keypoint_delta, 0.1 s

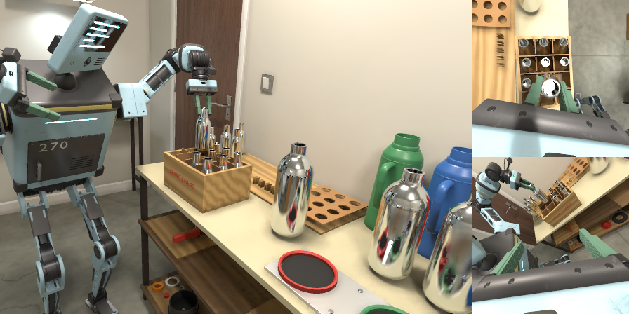R -466 150 803, 58 48 66, 43 50 -75, 110. L -106 220 1178, 18 90 -39, -91 0 -41, 31. Base. Camera 542, 2 32 95, 100 -8 0

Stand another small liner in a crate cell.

R500500500 L500519497510500505490500496 B500500500
